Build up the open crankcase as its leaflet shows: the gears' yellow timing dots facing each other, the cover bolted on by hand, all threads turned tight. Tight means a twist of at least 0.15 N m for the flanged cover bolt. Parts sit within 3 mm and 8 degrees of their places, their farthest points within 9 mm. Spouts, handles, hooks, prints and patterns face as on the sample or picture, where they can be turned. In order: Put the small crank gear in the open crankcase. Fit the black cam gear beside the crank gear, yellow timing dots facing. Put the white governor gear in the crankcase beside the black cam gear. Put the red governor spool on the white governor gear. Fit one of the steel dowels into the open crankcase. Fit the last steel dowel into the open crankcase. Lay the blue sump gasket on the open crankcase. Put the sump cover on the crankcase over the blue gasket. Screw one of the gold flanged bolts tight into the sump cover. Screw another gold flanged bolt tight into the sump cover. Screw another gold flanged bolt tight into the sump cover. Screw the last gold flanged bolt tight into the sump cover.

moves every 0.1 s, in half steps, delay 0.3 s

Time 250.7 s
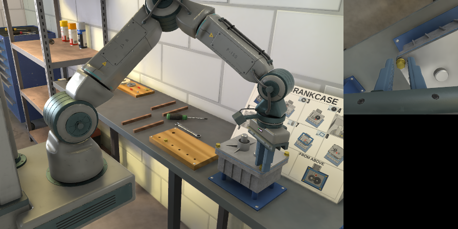C524 R566614417500600500470500595022e498517458

R500498500500414500500
R502498499502394499500e494478468
R500500500500390500500
R501500502500390500500
R500500500500390500500
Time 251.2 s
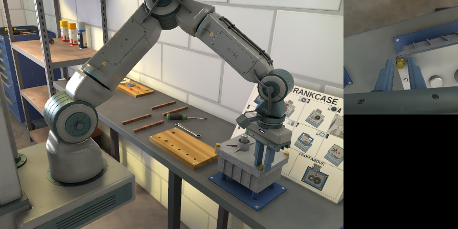C524 R566614417500600500434500575022e497513453

R500498497500390500500
R500500500500390500500
R501500502500390500500
R500500500500390500500
R500498500500390500500
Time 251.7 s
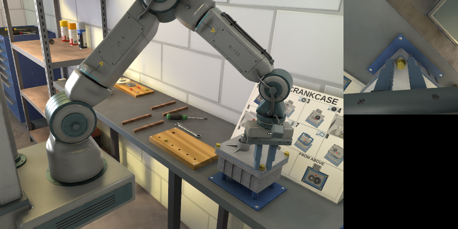C524 R566614417500600500401500484022e496509443

R498498501500390500500
R498500501500390500500
R499502498500390500500
R502500499500390500500
R500498500500392500500
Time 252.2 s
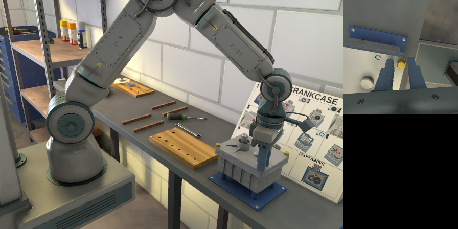C524 R566614417500600500461500408022e495506434

R500500500500392500500
R500500500500390500500
R500500500500390500500
R498500501500390500500
R498500501500390500500
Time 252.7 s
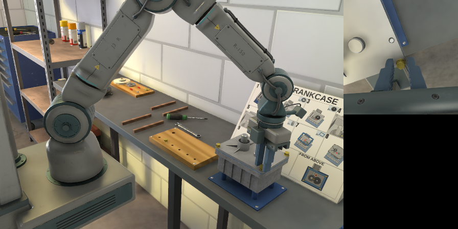C524 R566614417500600500557500418022e494505426

R500500500500390500500
R502500499500390500500
R500500500500390500500
R500500500500390500500
R500500500500398500500
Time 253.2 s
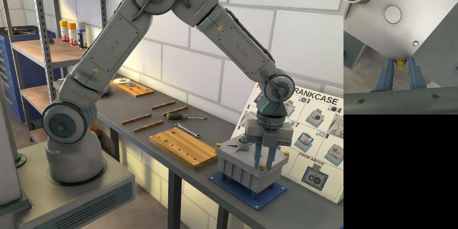C524 R566614417500600500600500504022e494504417

R500500500500436500500
R500500500502476499500
R498500501
R499500498500500500487
R500500500
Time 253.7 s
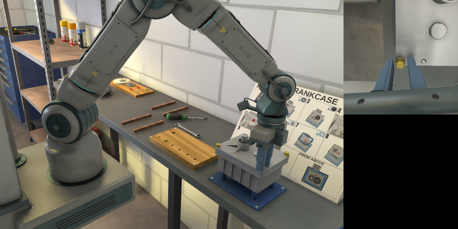C524 R566614417500600500567500574022e494505412

hold
hold
R500500500500508500500
R500500500500546500496
R500500500500586500500
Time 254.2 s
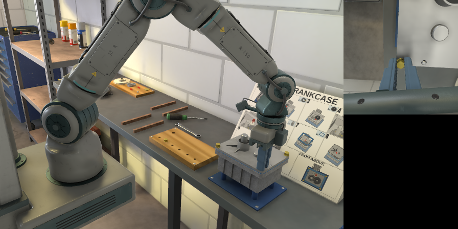C524 R566614417500600500567500574012e494505412

R500500500500604500500
R501500502500608500500
R501500502500610500500
R501500502500610500500
R501500502500610500500e502502537
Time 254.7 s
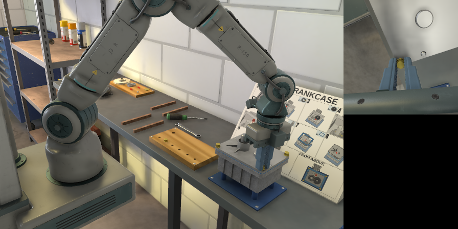C524 R566614417500600500597500522012e494504417

R501500502500610500500
R501500502500610500500
R501500502502610499500
R501500502500610500500
R501500502500610500500
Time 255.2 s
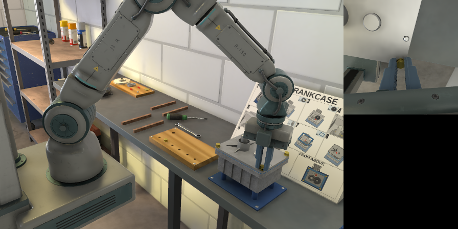C524 R566614417500600500571500429012e494505426

R501500502502610499500
R501500502502610499500
R501500502500610500500
R501500502500610500500
R502500499502610499500
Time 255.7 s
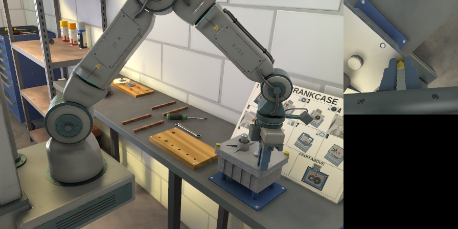C524 R566614417500600500488500401012e495506433

R502500499502610499500
R502500499500610500500
R500500500500610500500
R500500500500610500500
R500500500500610500500e507520543
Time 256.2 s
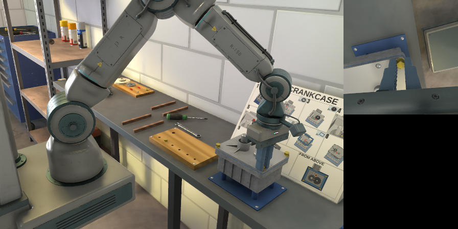C524 R566614417500600500406500466012e496509443

R500500500500610500500
R500500500500610500500
R500500500500610500500
R500500500500604500500
R500500500500566500500
